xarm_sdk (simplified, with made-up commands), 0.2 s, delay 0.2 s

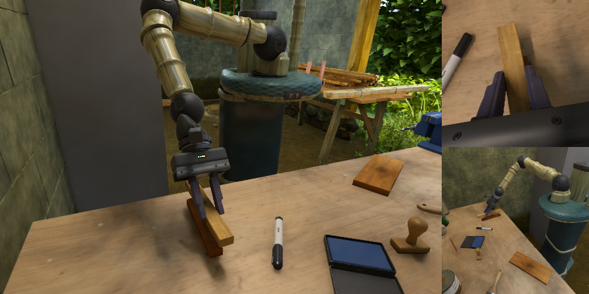R 551 -290 71, 65 13 -75, 20 -98 1, 26. Camera 961 -359 386, -90 19 -39, 20 98 1
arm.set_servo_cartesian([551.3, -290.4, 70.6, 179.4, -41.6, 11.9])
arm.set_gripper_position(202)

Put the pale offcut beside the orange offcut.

arm.set_servo_cartesian([562.9, -377.4, 57.7, 178.5, -41.8, 11.4])
arm.set_gripper_position(0)
